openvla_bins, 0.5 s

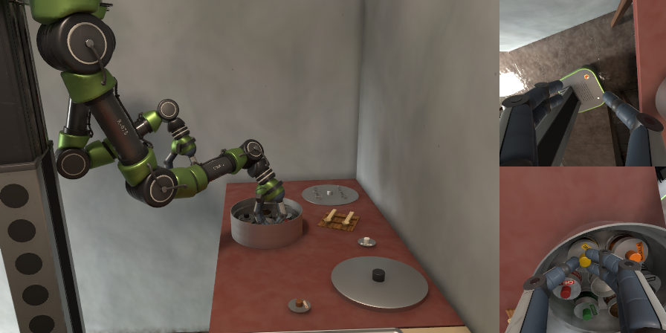R 64 184 1347, 1 96 27, -92 -10 38, 7, tips 0 -12 145, 12 12 146, -12 12 146. L -242 35 1517, -13 92 37, 93 24 -28, 58, tips 0 38 145, 12 -37 147, -12 -37 147. Base. Camera 1448, -3 -95 -30

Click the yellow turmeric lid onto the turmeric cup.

128 127 128 128 128 128 34 128 121 128 128 134 128 128 134 128 128 128 128 128 128 128 119 128 128 128 128 128 128 128 128 128 128 128 128
